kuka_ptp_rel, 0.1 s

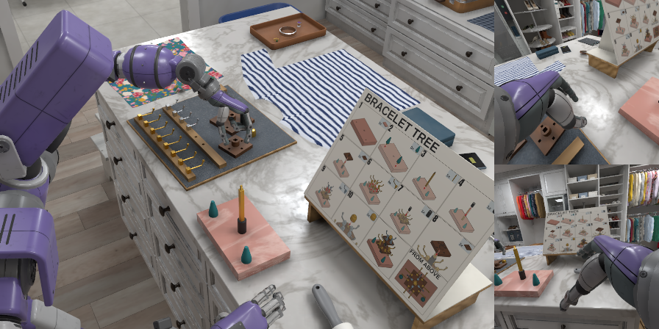R joints 19 65 9 120 -77 34 -173, 474 -220 1041, 20 75 -64, 91 11 41, 96, tips 15 -12 123, 21 106 124, 4 106 125, -13 107 122. L joints 95 80 -68 99 98 -49 24, 531 332 1013, 0 -45 -89, -100 0 1, 24, tips 15 -20 125, 15 -74 126, 6 -44 74, -10 -40 66. Torso joints 428. Base. Camera 388 -826 1904, 11 76 -64, 99 -15 0

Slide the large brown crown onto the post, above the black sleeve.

R: PTP_REL {A1 -0.04, A2 0.00, A3 0.05, A4 0.02, A5 0.00, A6 0.00, A7 0.00}
L: PTP_REL {A1 -0.85, A2 1.98, A3 0.34, A4 -1.26, A5 -1.00, A6 0.94, A7 2.10}
L: GRIP(24.2)
